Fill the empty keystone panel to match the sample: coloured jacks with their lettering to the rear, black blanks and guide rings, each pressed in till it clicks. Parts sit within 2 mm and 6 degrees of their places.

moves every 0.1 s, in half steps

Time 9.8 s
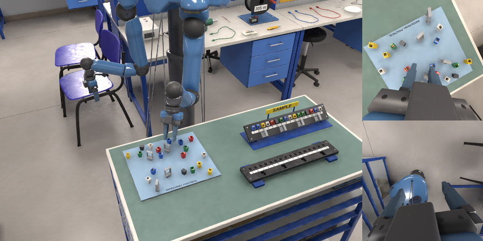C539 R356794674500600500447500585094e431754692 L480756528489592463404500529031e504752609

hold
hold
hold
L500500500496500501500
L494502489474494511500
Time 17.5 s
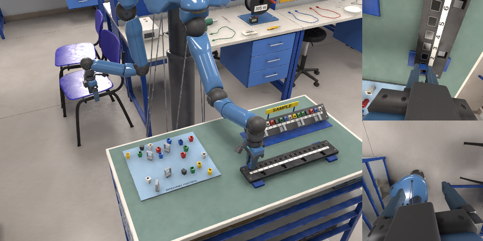C539 R356794674500600500447500585094e431754691 L571775504500600500538500407020e537731575

L500512500
L500510500
L500510500
L500512500
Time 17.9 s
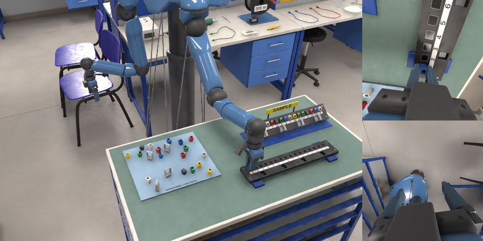C539 R356794674500600500447500585094e431754692 L570777504500600500538500407020e537731575

L500512500
L500510500
L500510500
L502510500
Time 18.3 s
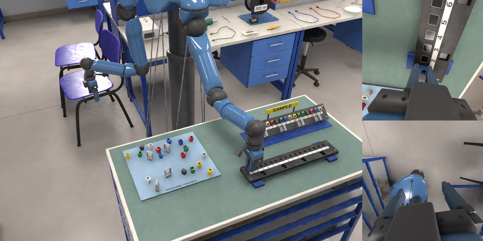C539 R356794674500600500447500585094e431754691 L570779504500600500538500407020e537731576

L502516500
L500520500
L500524500
L500528502
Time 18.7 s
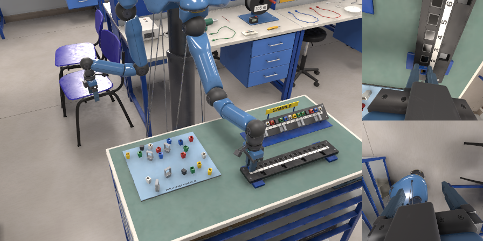C539 R355794674500600500447500585094e431754692 L570780504500600499538499407020e537731575

L502504498
hold
hold
hold
